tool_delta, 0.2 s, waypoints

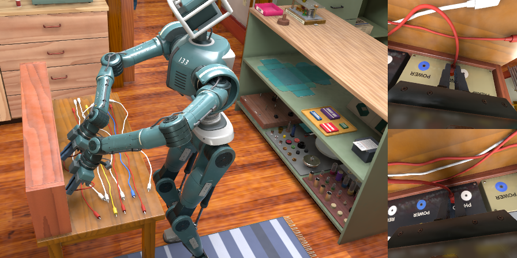R -432 1048 1234, -66 71 -24, 35 0 -94, 11. L -366 1052 1056, -52 83 -20, 34 -1 -94, 11. Base. Camera 1979, 4 58 81, 100 -7 0

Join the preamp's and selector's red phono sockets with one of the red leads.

R487493515501498501489 L485502508500495500489 B500500500
